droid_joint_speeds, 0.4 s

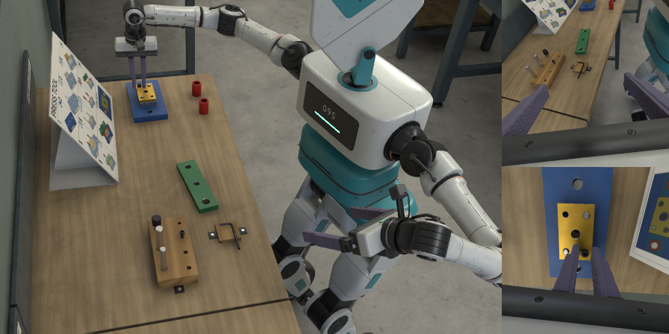R joints 47 85 -38 65 -97 97 -87, 360 -677 62, 0 0 -100, 91 -41 0, 20. L joints 30 78 3 105 -43 93 -54, 361 278 280, 9 -82 -57, -100 -5 -7, 128. Torso joints 326. Base. Camera 1033 856 1220, -45 -59 -68, -83 56 6

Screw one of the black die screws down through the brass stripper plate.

[0.00, 0.00, 0.00, 0.00, 0.00, 0.00, -1.97, 0.84, 0.00, 0.00, 0.00, 0.00, 0.00, 0.00, 0.00, 0.00, 0.000, 0.000, 0.000, 0.000]
